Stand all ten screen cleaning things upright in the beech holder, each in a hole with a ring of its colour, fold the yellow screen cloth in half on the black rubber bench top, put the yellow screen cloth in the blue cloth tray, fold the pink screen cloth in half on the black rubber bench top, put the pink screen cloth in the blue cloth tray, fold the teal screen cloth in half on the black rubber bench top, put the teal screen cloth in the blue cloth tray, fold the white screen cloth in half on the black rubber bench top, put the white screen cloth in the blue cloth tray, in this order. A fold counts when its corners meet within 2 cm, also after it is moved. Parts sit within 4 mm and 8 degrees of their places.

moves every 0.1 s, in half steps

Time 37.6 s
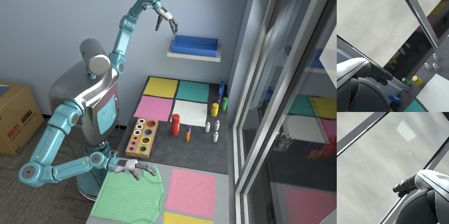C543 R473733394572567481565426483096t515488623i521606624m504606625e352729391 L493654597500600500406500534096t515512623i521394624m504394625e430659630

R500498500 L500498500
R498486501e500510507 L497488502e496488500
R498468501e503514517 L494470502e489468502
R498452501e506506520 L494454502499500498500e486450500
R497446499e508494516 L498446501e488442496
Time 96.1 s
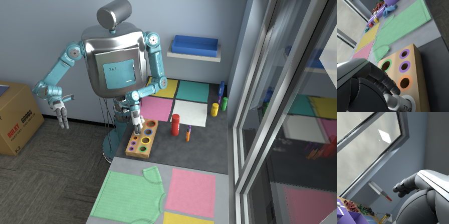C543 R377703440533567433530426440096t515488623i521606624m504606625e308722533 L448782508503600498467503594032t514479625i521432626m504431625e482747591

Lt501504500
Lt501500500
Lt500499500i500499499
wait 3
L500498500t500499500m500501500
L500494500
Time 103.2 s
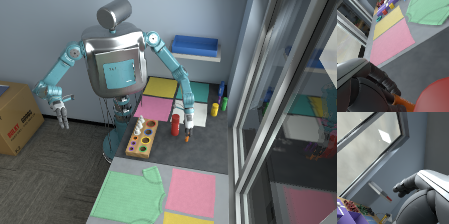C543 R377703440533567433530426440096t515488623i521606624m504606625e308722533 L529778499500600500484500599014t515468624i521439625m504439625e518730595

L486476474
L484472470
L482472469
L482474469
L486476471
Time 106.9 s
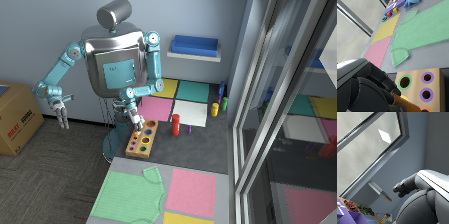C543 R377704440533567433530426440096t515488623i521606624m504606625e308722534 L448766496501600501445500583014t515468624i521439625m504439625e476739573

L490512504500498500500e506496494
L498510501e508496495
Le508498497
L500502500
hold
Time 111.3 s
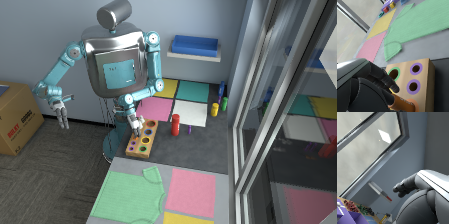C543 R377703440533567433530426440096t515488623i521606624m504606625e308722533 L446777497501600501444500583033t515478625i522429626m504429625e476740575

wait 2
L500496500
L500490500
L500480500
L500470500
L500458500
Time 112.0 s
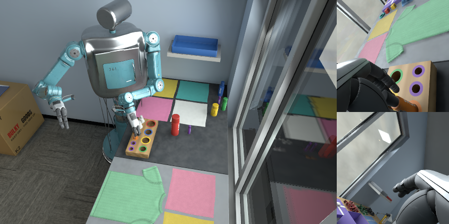C543 R377703440533567433530426440096t515488623i521606624m504606625e308722533 L446773497501600501444500583034t515478625i522429626m504429625e476740574

L504452500
L515450498500504500500
L530456495500506500500
L554468492500510500500
L572482487500516500500
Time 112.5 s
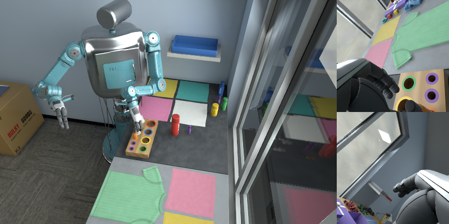C543 R377703440533567433530426440096t515488623i521606624m504606625e308722533 L453762496501600501448500585034t515478625i522429626m504429625e481738572

L586490486500518500500e575488514
L590494486501520502500e577486517
L590496488499520503500e573486522
L591500490498520501500
L590502493500522500500
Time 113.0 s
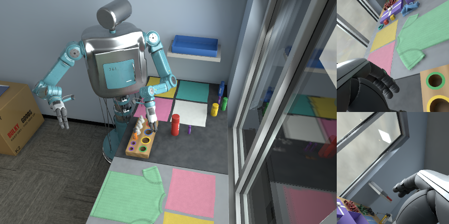C543 R377704440533567433530426440096t515488623i521606624m504606625e308722534 L473761494500600500462500592034t515478625i522429626m504429625e500735578

L591504494500522500500
L592504496500522500500
L592504496500522500500
L589504495500522500500
L589506498500522500500
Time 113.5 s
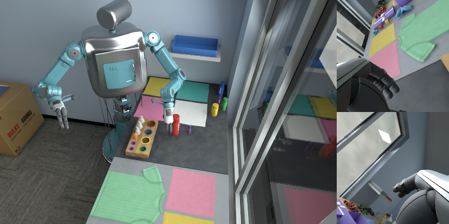C543 R377703440533567433530426440096t515488623i521606624m504606625e308722534 L500762493500600501483499599034t515478625i522429626m504429625e515729585

L588508508500522500500
L587512518498520501500
L582516529500520500500
L580518537500520500500
L574520543500516500500
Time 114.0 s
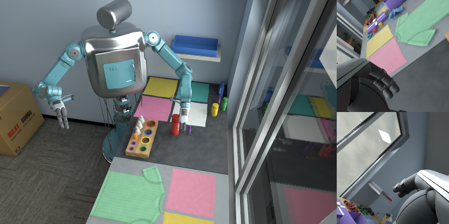C543 R377703440533567433530426440096t515488623i521606624m504606625e308722534 L520764498500600500501500600034t515478625i522429626m504429625e525722594

L567522550500514500500
L550526561500510500500
L533528567
L519538559500502500500
L511546543
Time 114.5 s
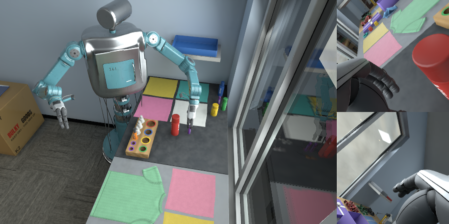C543 R377703440533567433530426440096t515488623i521606624m504606625e308722534 L533771513500600500510500600034t515478625i522429626m504429625e530719609

L505552523
L502552511
L500544504
L500536500
L499524498
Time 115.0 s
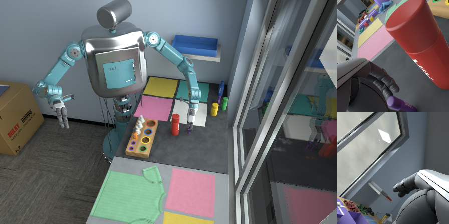C543 R377703441533567433530426440096t515488623i521606624m504606625e308722533 L534784517500600500510500599034t515478625i522429626m504429625e528723611

L500514500
L500506500
hold
L500500500
hold
hold
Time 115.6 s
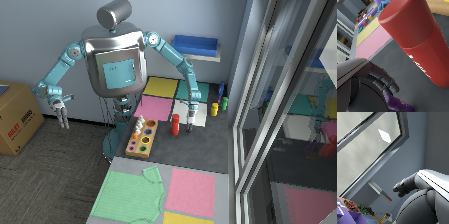C543 R377703440533567433530426440096t515488623i521606624m504606625e308722533 L534786517500600500510500599034t515478625i522429626m504429625e527723610

L501500502t500493500i500506500m500505500
L502500503
Li500506500m500505500
Lt500495500i500506500m500505500
Lt500495500i500506500m500505500
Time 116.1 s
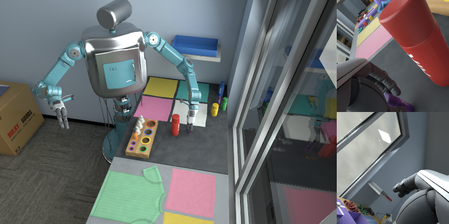C543 R377703440533567433530426440096t515488623i521606624m504606625e308722533 L534786518500600500510500599019t515470625i522437626m504435625e527723611

Li500506500m500505500
Lt500495500i500507500m500505500
Lt500495500i499507500m500505500
Lt500500499i499501500m500506500
Lt501495498i499504498m500501499
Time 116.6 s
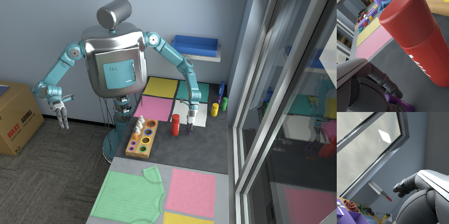C543 R377703440533567433530426440096t515488623i521606624m504606625e308722533 L534786518500600500510500599012t515469625i521442627m504441626e527723611

Lt501490497i500506497m500501498
Lt501486496i500508497m500501498
Lt501489497i500507498
hold
Lm500503499
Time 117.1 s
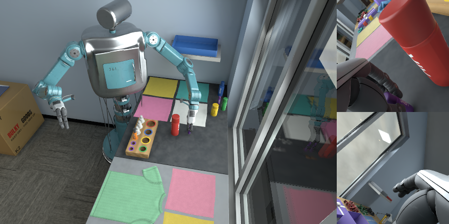C543 R377703440533567433530426440096t515488623i521606624m504606625e308722533 L534786518500600500510500599010t515466624i522442626m504440625e527723611

hold
Lt501490497i499508497
hold
Lm501504499
L500498500t501489497
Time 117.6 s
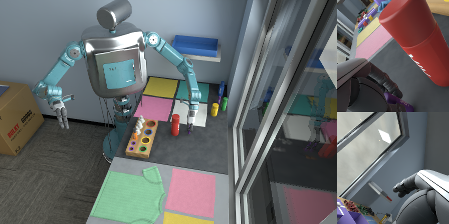C543 R377703440533567433530426440096t515488623i521606624m504606625e308722533 L534786518500600500510500599009t515466624i522443626m504440625e527723611

L500496500
L500492496
L499486491500498500500t501488496m500504498
L497484483500496500500i499508497
L494484475500494500500
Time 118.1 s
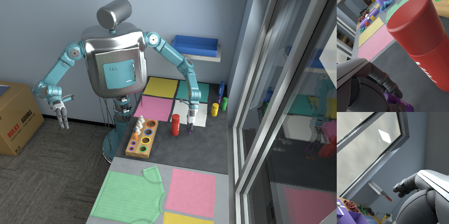C543 R377703440533567433530426440096t515488623i521606624m504606625e308722533 L534783515500600500508500600009t515466624i522443626m504441625e527723609

L493484467500494500500
L493482459499492498500t501487496
L490480454499490498500
L490480450500488500500
L490480450500488500500
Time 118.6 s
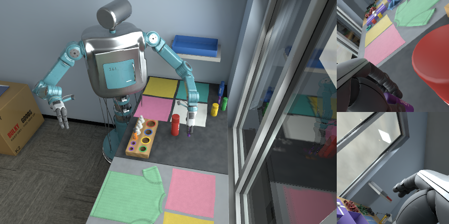C543 R377703440533567433530426440096t515488623i521606624m504606625e308722533 L532779505500600500501500600009t515466624i522443626m504440625e525724600

L490482450500488500500
L490484454500490500500
L493484459500490500500
L495488465499492498500
L495490473499494498500
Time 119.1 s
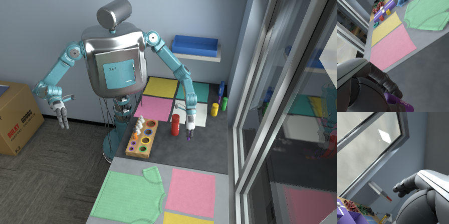C543 R377703440533567433530426440096t515488623i521606624m504606625e308722533 L530774493500600500491500600009t515466624i522443626m504440625e521725589

L495494482500496500500
L498494489
L498498494
hold
hold
hold
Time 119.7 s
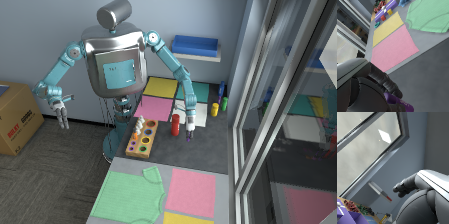C543 R377703440533567433530426440096t515488623i521606624m504606625e308722533 L530773491500600500489500599009t515466624i522443626m504440625e520724586

L497500499500498500500
L491498496
L481498493500498500500
L473496491500496500500
L463496486500494500500
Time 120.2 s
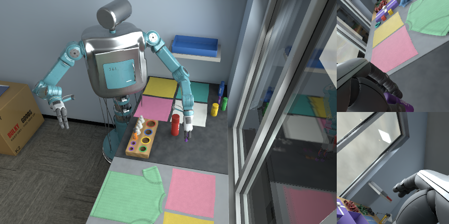C543 R377703440533567433530426440096t515488623i521606624m504606625e308722533 L525773489500600500487500599009t515466624i522443626m504440625e519725585

L453494482500492500500
L444492479500492500500
L436492477498490501500e476508477
L426492476500490500500
L420492475500488500500
